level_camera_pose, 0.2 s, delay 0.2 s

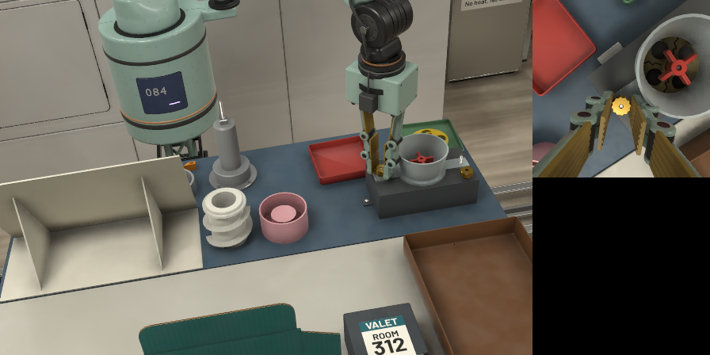R 150 934 1171, 0 100 0, 80 0 -60, 25. Camera 1037, -6 63 78, 99 10 0
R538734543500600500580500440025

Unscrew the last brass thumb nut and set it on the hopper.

R538734543500600500550500413041
